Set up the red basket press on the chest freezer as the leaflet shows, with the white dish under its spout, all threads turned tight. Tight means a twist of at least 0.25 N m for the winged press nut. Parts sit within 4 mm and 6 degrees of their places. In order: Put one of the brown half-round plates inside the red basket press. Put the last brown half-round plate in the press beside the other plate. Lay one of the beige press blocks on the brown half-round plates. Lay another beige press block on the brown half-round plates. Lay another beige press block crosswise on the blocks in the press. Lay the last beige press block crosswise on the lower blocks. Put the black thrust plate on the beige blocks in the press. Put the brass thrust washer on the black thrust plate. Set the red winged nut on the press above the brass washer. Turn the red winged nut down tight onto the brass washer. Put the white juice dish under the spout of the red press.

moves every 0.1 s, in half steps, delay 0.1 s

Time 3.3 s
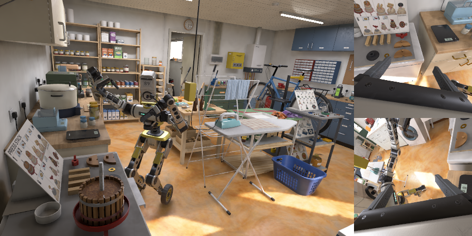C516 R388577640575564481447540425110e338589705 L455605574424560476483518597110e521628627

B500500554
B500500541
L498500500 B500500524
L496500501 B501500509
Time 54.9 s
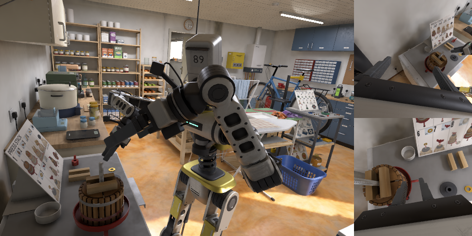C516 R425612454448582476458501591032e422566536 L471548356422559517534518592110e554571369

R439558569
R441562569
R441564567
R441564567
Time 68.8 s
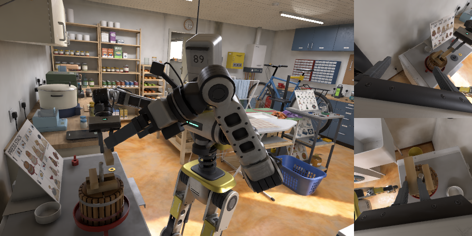C516 R440592426523582448409500459024e423560526 L471548356422560517534518592110e554571369

hold
hold
R500514502500500498500
R498532502
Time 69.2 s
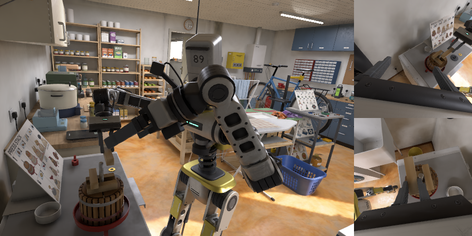C516 R440593427524582448409500459024e422560526 L471548356422560517534518592110e554571369

R498552502498500498500
R500562500
R500562500
R500554500
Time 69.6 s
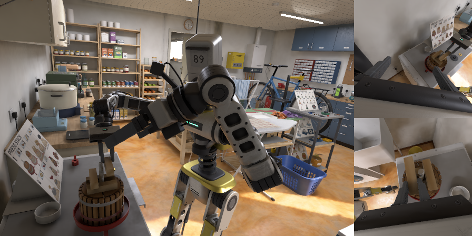C516 R439605427524581447409501459024e422566528 L471548356422560517534518592110e554571369

R500542500
R500528500500500500510
R500512500500500500508
hold
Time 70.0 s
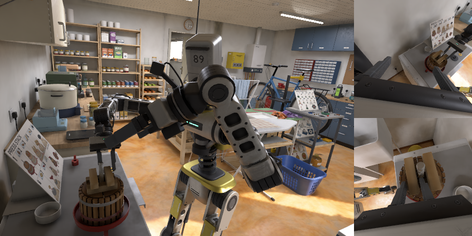C516 R439611427524581447409500459033e421569528 L471548356422560517534518592110e554571369

hold
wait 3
R495486511
R489472524500502500500
R482472545500508500500
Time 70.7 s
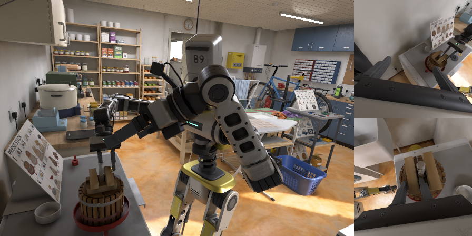C516 R439609428524581447409501459032e421568530 L471548356422560517534518592110e554571369

R479486566500518500500
R478518576502526500500e512496583
R481548579502532502500e516510589
R483560579502534502500e522518586
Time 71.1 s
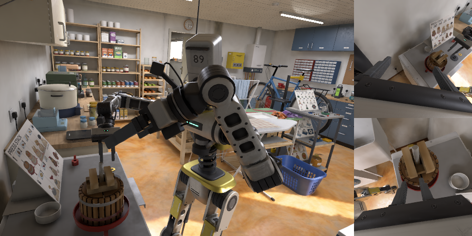C516 R434610443516582444404500474032e424569548 L471548356422559517534518592110e554571369

R483562581502536500528
R481560581502536500500
R483562581502534500500
R483564581502534500500
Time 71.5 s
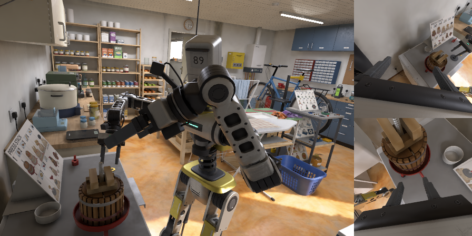C516 R431623460500582443400500500060e431574566 L471548356422560517534518592110e554571370

R483562581502536500500
R483562581502536500500
R483562581502534500500
R483558579502532500500
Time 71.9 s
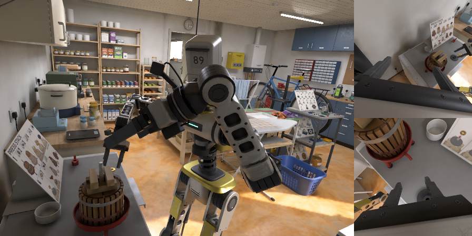C516 R427637478485583446404500527060e442577580 L471548356422559517534518592110e554571370

R486552573502530500500
R489540554502522500500
R493526535502512500500
R496514517502506500500
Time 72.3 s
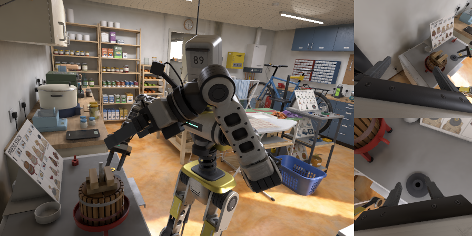C516 R425647492475583450410500545060e450577587 L471548356422559517534518592110e554571370

R499506506
hold
hold
R497514496
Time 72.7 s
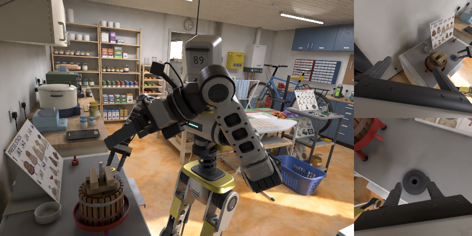C516 R425648493474584451411500546060e450577587 L471548356422560517534518592110e554571369

R495528493
R494540489
R494542489500498498492
R495536493
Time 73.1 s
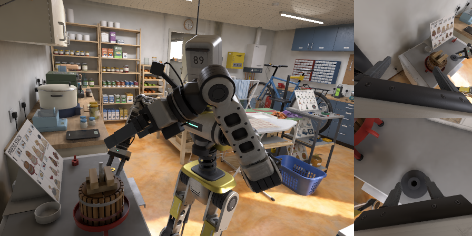C516 R423656491475584451411500546053e445579583 L471548356422560517534518592110e554571369

R495526495500500500500e483500482
hold
R500504498
hold
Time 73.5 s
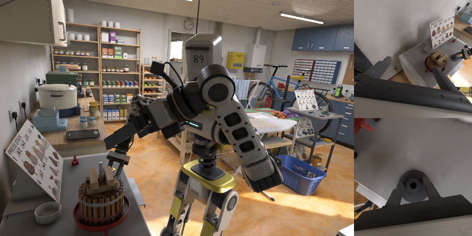C516 R423659491475584451411500546052e443579580 L471548356422560517534518592110e554571369

R500500500500500500474
hold
hold
hold
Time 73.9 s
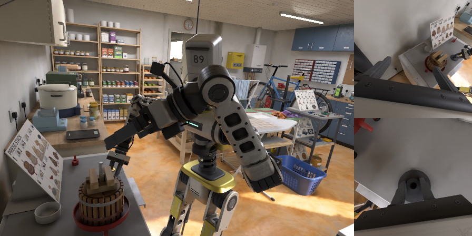C516 R423659491475584451411500546035e443579580 L471548356422560517534518592110e554571369

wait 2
R500480500
R500460498
R502434488
R505416475
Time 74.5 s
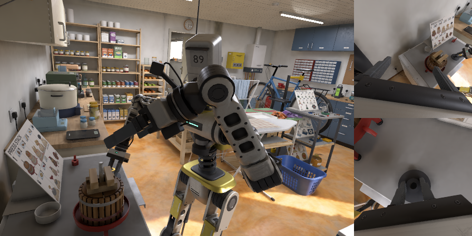C516 R423652490476584452411500546035e444578582 L471548356422560517534518592110e554571369

R508412458
R510416444
R511418434
R511418432e453482442 Le500500502
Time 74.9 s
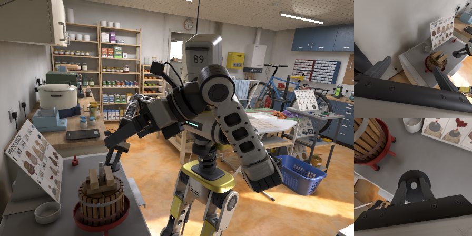C516 R425633479476584452411500546035e439576577 L471548356422560517534518592110e554571369

R511418434e455472436
R511418434
R513420434
R511418434
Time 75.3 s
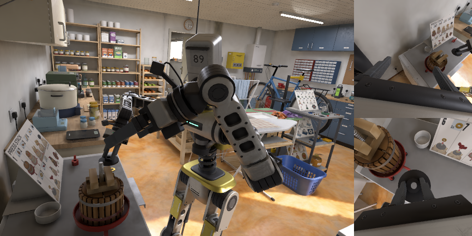C516 R427616464476584452411500546035e429570562 L471548356422560517534518592110e554571369

R511418432
R512422430e479456422
R514430425e486452415
R515438419
